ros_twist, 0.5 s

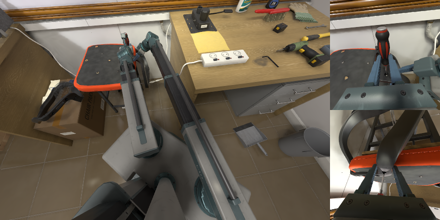R 507 692 592, -21 64 -74, -94 -35 -4, 47. L 494 727 685, 65 67 -35, 72 -70 0, 20. Camera 11 39 1211, 36 27 -89, 59 -81 0

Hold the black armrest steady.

right_twist: {linear: {x: 0.000, y: 0.000, z: 0.000}, angular: {x: 0.00, y: 0.00, z: 0.00}}
right_gripper: {position: 0.038}
left_twist: {linear: {x: -0.001, y: 0.001, z: -0.002}, angular: {x: -0.01, y: 0.01, z: -0.38}}
left_gripper: {position: 0.000}
